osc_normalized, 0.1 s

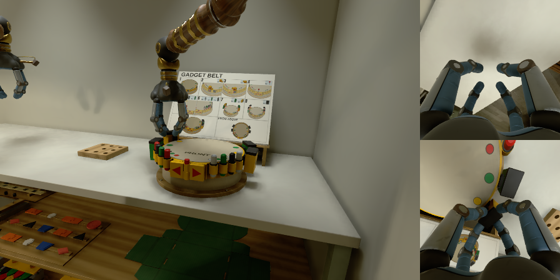R 609 -262 128, -2 -5 -100, 45 89 -6, 26, tips 0 -21 179, 33 0 178, 0 25 178, -35 1 178. L 640 518 216, 0 0 -100, 0 -100 0, 50, tips 0 35 179, 34 0 178, 0 -35 179, -35 0 179. Base. Camera -138 -578 303, 95 21 -25, 23 -97 4

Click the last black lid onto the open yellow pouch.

[0.000, 0.000, -0.013, 0.000, 0.000, 0.000, 0.88, 0.000, -0.025, 0.013, 0.032, 0.000, 0.016, 0.000, 0.032, 0.019, -0.032, 0.003, 0.016, 0.000, 0.000, 0.000, 0.000, 0.000, 0.000, 0.49, 0.000, 0.000, 0.000, 0.000, 0.000, 0.000, 0.000, 0.000, 0.000, 0.000, 0.000, 0.000, 0.000, 0.000, 0.000]
